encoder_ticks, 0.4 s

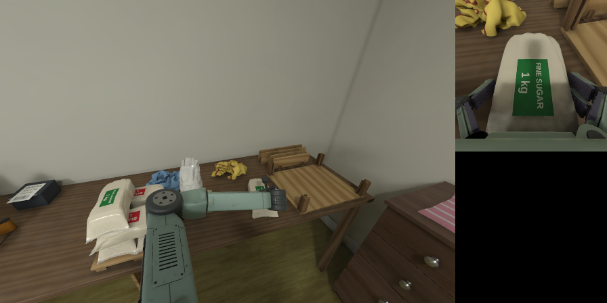R joints -8 88 100 108 145 79 -92, 730 -400 24, 72 -24 -65, -32 -95 0, 120. Torso joints 602. Base. Camera 241 -34 598, 81 -32 -48, -37 -93 0
1959,3053,3186,3281,3699,2942,1001,120,602,0,0,2048

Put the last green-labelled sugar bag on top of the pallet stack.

1959,3050,3190,3279,3703,2938,998,80,604,0,0,2048
